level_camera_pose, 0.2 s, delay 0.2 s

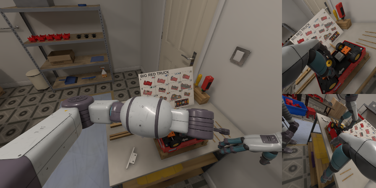R 458 546 202, 0 100 0, -93 0 36, 119, tips 18 -19 150, 31 140 150, 6 144 153. L 206 517 330, -2 100 4, -8 4 -100, 43, tips 22 -24 153, 34 -87 155, 9 -88 154. Base. Camera 663, 0 66 76, 100 0 0
R615636301500600500407500536119t500500500i500500500m500500500 L551629332498600504492504400043t500500500i500500500m500500500 B500500500

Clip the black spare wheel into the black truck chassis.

Rt500500501i500502500 L551631332497600505492504400028t501481497i499509498m500510497
